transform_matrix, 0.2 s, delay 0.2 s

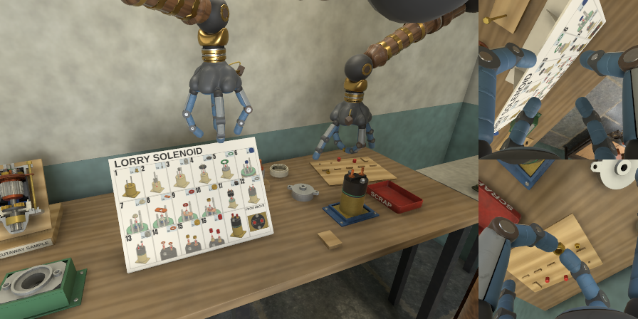R 535 -80 167, 0 0 -100, 100 4 0, 10, tips 0 -14 163, 122 0 174, 0 16 163, -121 0 175. L 505 384 319, 0 0 -100, -17 -99 0, 83, tips 0 51 179, 52 0 179, 0 -51 178, -52 0 179. Base. Camera -191 553 569, 86 -28 -43, -32 -95 -3
right matrix: -0.037 0.999 0.004 0.535 0.999 0.037 0.003 -0.080 0.003 0.004 -1.000 0.167; gripper: 0.010; thumb: 0.000 -0.014 0.163; index: 0.122 0.000 0.174; middle: 0.000 0.016 0.163; ring: -0.121 0.000 0.175
left matrix: 0.986 -0.167 -0.001 0.505 -0.167 -0.986 0.001 0.384 -0.001 -0.001 -1.000 0.319; gripper: 0.083; thumb: 0.000 0.051 0.179; index: 0.052 0.000 0.179; middle: 0.000 -0.051 0.178; ring: -0.052 0.000 0.179
base: 0.000 0.000 0.000

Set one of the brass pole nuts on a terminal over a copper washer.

right matrix: -0.487 0.873 0.000 0.479 0.873 0.487 0.002 -0.066 0.002 0.001 -1.000 0.193; gripper: 0.000; thumb: 0.000 -0.010 0.160; index: 0.123 0.000 0.174; middle: 0.000 0.009 0.159; ring: -0.121 0.000 0.174
left matrix: 0.986 -0.167 0.000 0.505 -0.167 -0.986 0.001 0.384 -0.001 -0.001 -1.000 0.319; index: 0.051 0.000 0.179
